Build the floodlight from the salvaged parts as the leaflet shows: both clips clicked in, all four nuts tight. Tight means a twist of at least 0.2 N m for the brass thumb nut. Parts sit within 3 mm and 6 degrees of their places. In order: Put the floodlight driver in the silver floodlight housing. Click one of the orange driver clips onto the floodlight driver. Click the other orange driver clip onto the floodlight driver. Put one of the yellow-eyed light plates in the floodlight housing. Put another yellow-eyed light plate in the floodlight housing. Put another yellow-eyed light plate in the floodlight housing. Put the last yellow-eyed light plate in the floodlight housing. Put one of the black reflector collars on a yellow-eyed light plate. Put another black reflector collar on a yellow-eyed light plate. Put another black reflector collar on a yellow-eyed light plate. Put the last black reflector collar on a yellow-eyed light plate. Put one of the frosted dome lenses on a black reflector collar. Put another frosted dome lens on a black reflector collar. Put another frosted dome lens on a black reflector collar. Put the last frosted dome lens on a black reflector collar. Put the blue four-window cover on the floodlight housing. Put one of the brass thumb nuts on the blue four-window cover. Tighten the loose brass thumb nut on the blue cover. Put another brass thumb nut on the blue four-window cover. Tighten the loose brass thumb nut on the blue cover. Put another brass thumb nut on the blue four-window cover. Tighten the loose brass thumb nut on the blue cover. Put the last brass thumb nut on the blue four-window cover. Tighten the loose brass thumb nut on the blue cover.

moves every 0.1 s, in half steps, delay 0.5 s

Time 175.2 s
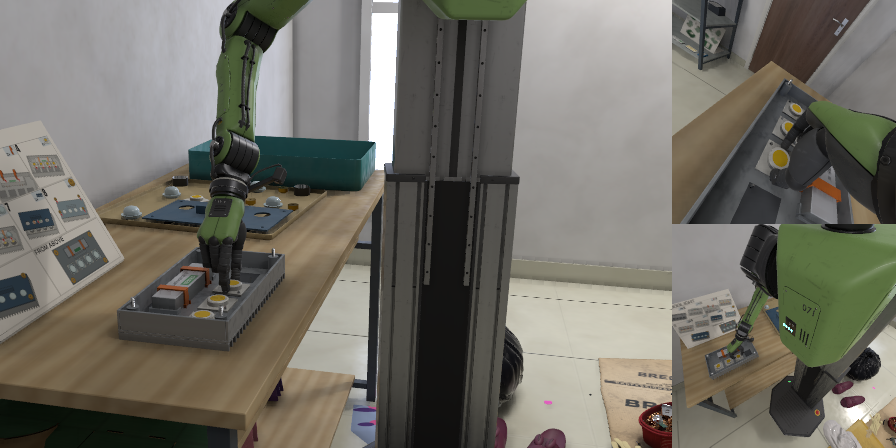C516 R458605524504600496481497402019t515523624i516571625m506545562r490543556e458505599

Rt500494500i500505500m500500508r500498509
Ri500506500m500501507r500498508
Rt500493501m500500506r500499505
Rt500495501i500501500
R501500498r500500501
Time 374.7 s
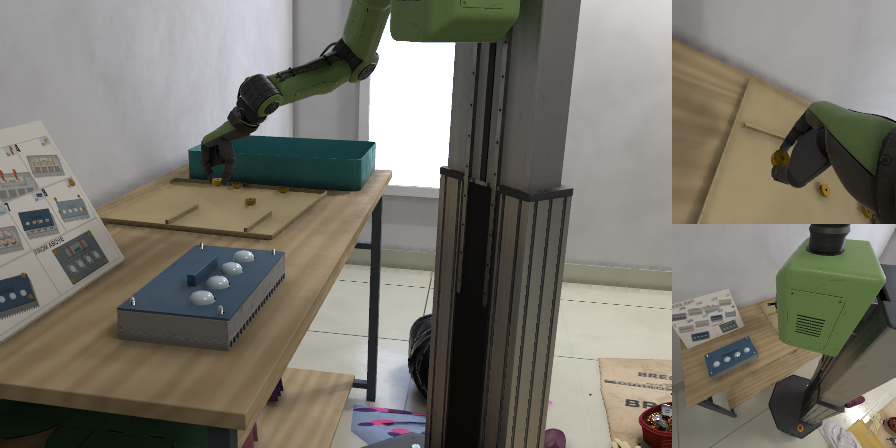C516 R435586630496600503416495554011t515528624i515565625m506545563r490542556e510522666

B500500559
R499498497 B500500565
B500500570
B500500573
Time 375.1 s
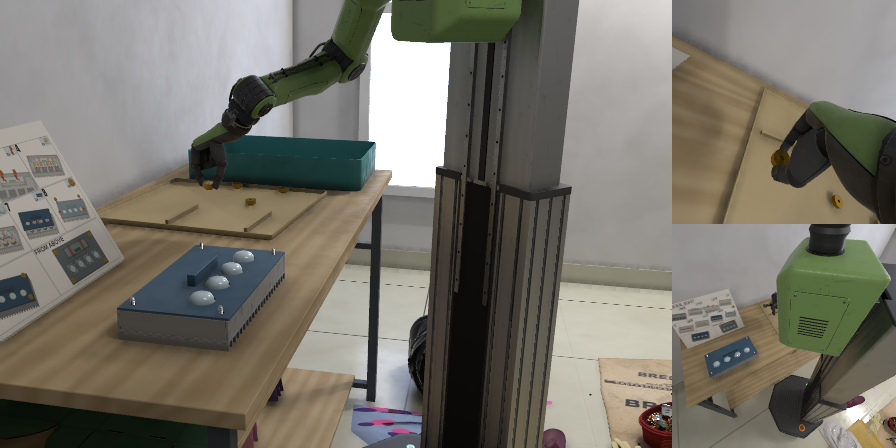C516 R430586618496600502411495546011t515528624i515565625m506545563r490542556e500522660

B500500577
B500500580
B500500582
B500500583
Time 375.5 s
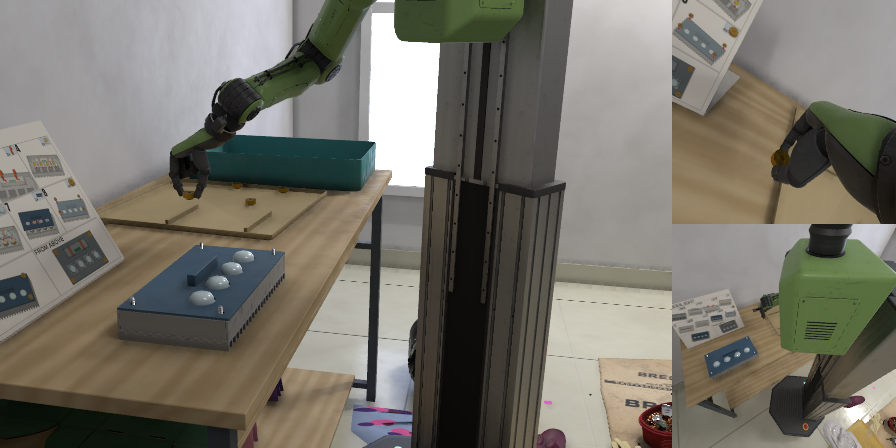C516 R424586594495600501404495528011t515528624i515565625m506545563r490542556e485522647

Rt502508498m500500499r500501499 B500500584
B500500583
B500500581
B500500578
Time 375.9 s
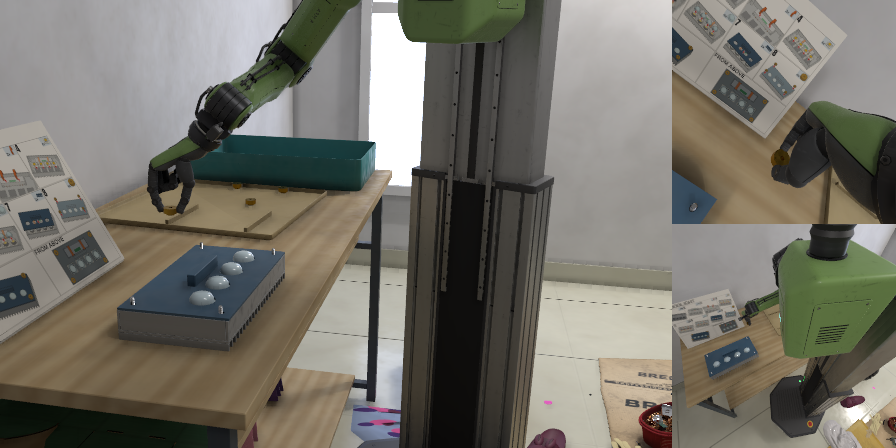C516 R423586562495600500400495505011t515528624i515565625m506545563r490542556e469522628

B500500575
B500500570
B500500565
B500500559
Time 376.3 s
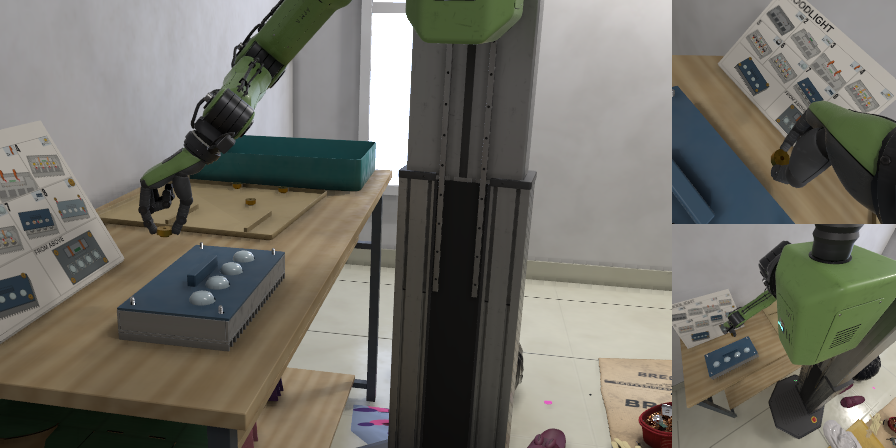C516 R431586529495600499402495480011t516528624i515565625m506545563r490543556e459522604

B500500553
B500500547
R499500502 B500500539
B500500531
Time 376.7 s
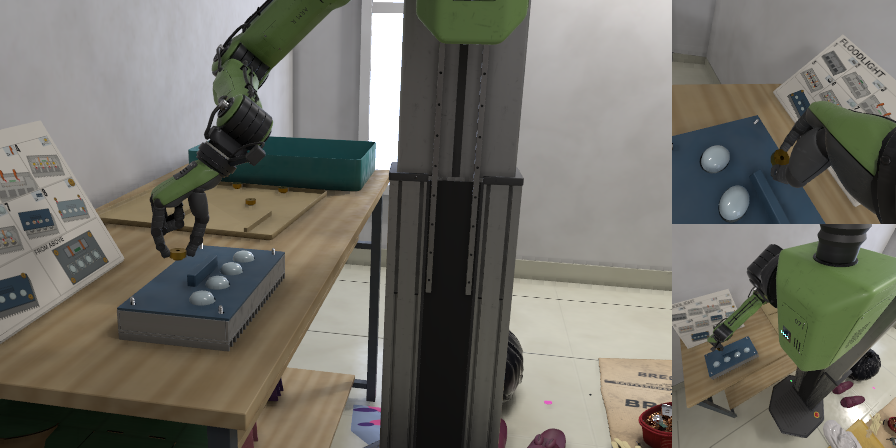C516 R444586502495600498409495459011t516528624i515565625m506545562r490543555e455522582

B500500522
B500500514
R499500502
hold
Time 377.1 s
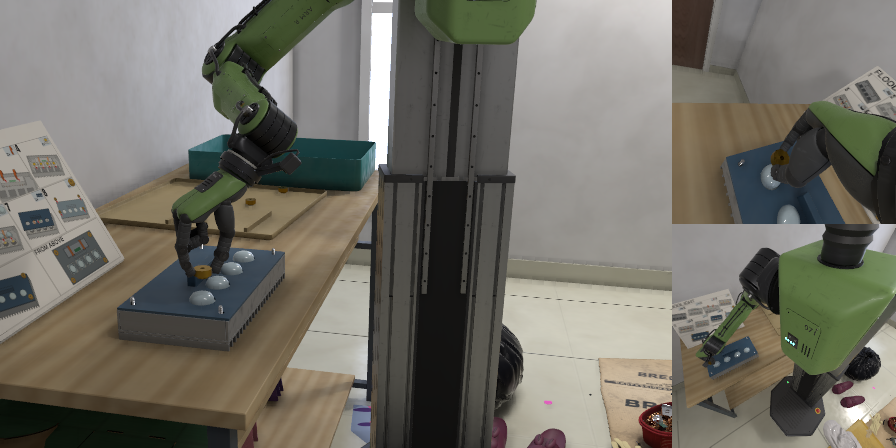C516 R456586485496600498416495446011t516528624i515565625m506545562r490543555e454522567

hold
hold
hold
R498514503501502498500
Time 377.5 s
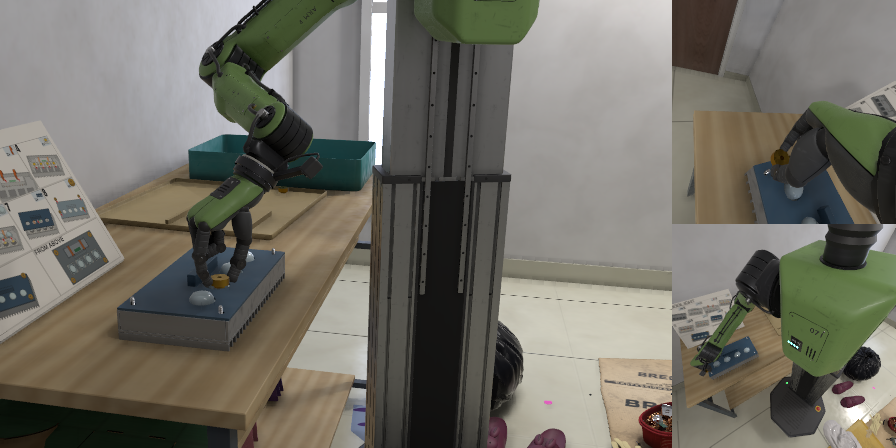C516 R461586479496600497419495441011t516528624i515565625m506545562r490543555e455522563

R497528510502504497500
R498528508502504497500
R499520502
R501514498501500498500t499508498
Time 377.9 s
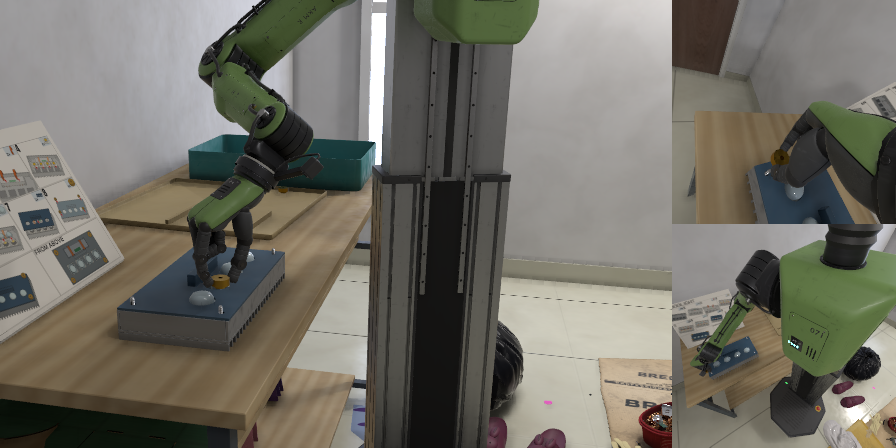C516 R461586479496600497419495441011t516528624i515565625m506545562r490543555e455521563

R501510498
hold
R500502500
hold
